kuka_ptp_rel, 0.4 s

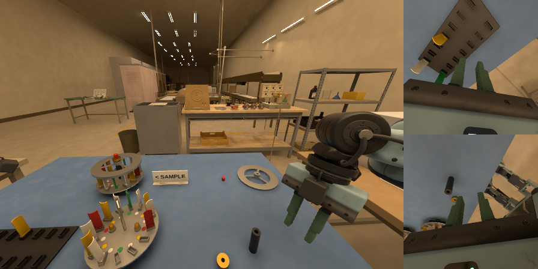R joints 135 57 -83 117 -62 94 -56, 413 -217 155, -12 24 -96, -87 -49 -1, 28. L joints 138 79 -90 102 -83 106 -34, 446 477 130, -1 -1 -100, -85 -53 1, 22. Torso joints 343. Base. Camera 228 -4 434, 94 -4 -35, -5 -100 0

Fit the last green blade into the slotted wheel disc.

L: PTP_REL {A1 -2.17, A2 2.07, A3 1.53, A4 -13.68, A5 -5.16, A6 0.68, A7 20.93}
